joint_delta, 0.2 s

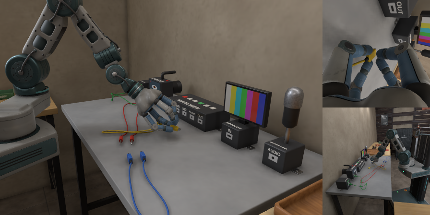R joints -38 85 26 128 15 -23 62, 464 -320 58, 32 -71 -63, -46 -70 55, 17, tips 0 -24 157, 14 0 152, 0 12 152, -25 0 158. Torso joints 531. Base. Camera -237 -788 391, 76 57 -31, 60 -80 0

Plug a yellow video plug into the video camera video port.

R500500501499501499501486t500508497i500500500m500501501r514500494 B500500500
